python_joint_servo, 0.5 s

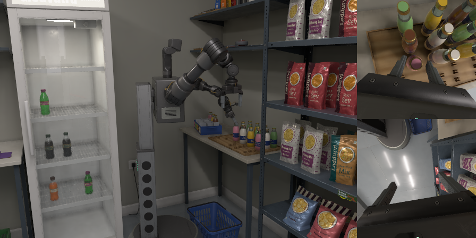R joints 148 40 -125 128 -69 37 -115, 398 -289 1203, -1 0 -100, 96 28 -1, 110. L joints 91 48 -108 95 -49 -19 -57, 642 338 951, 49 -8 -87, -16 -99 0, 52. Torso joints 788. Base. Camera -184 -2096 1499, 14 97 -20, 99 -15 -2
right.servo_j([2.584, 0.702, -2.187, 2.239, -1.201, 0.645, -2.005])
right.gripper.move(0.110)
left.servo_j([1.591, 0.839, -1.878, 1.666, -0.851, -0.323, -0.987])
left.gripper.move(0.052)
torso.move(0.788)
base.move(0.000, 0.000, 0.000)

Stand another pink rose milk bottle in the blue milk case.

left.servo_j([1.594, 0.839, -1.877, 1.668, -0.856, -0.322, -0.985])
left.gripper.move(0.019)
